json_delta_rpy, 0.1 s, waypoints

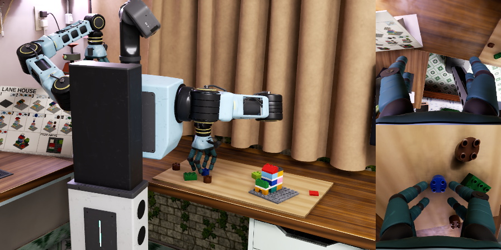R 424 -123 785, 0 -1 -100, -88 47 0, 38, tips 19 -27 131, 19 27 131, -19 27 131, -19 -27 131. L 452 350 1105, 0 0 -100, 0 -100 0, 112, tips 19 66 131, 19 -66 131, -19 -66 131, -19 66 131. Base. Camera -1283 -651 1453, 91 32 -27, 33 -94 1

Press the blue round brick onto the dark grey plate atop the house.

{"right": {"position": {"x": 0.3, "y": 0.0, "z": -3.3}, "rotation": {"roll": 0.1, "pitch": -0.4, "yaw": 0.7}, "thumb": {"thumb_x": 0.0, "thumb_y": -0.1, "thumb_z": 0.2}, "index": {"index_x": 0.0, "index_y": 0.2, "index_z": 0.3}, "middle": {"middle_x": 0.0, "middle_y": 0.5, "middle_z": 0.1}, "ring": {"ring_x": 0.0, "ring_y": -0.5, "ring_z": 0.1}}, "left": {"position": {"x": -0.4, "y": -0.4, "z": 0.2}, "rotation": {"roll": 0.0, "pitch": -0.1, "yaw": 0.0}}, "base": {"forward": 0.1, "left": 0.2, "turn_left": 0.0}}
